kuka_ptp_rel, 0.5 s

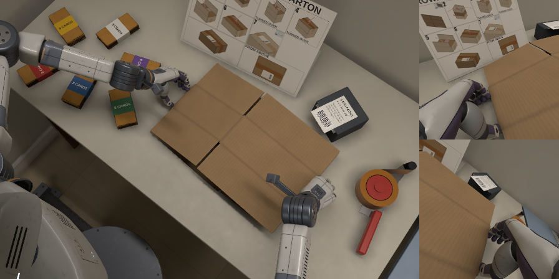R joints 76 50 -81 89 -124 58 -137, 664 -274 60, 0 -1 -100, 100 4 0, 55, tips 13 13 124, 20 82 125, 4 82 125, -12 83 122, -27 85 110. L joints 84 58 -105 107 46 -40 91, 589 211 23, 6 -41 -91, -98 -21 3, 56, tips 13 -11 124, 19 -82 125, 4 -82 125, -12 -82 121, -28 -85 110. Torso joints 626. Base. Camera 273 -303 1317, 22 25 -94, 76 -65 0

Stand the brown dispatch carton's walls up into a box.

R: PTP_REL {A1 6.37, A2 0.08, A3 2.65, A4 1.54, A5 5.11, A6 7.57, A7 -2.23}
R: GRIP(54.7)
R: SET_thumb({thumb_x 1.5, thumb_y -0.4, thumb_z -0.1})
R: SET_index({index_x 1.2, index_y -0.5, index_z -0.1})
L: PTP_REL {A1 -2.69, A2 -0.39, A3 1.99, A4 -0.70, A5 -1.07, A6 5.64, A7 3.45}
L: GRIP(54.5)
L: SET_thumb({thumb_x 1.1, thumb_y -0.3, thumb_z -0.3})
L: SET_index({index_x 2.3, index_y 1.9, index_z 0.5})
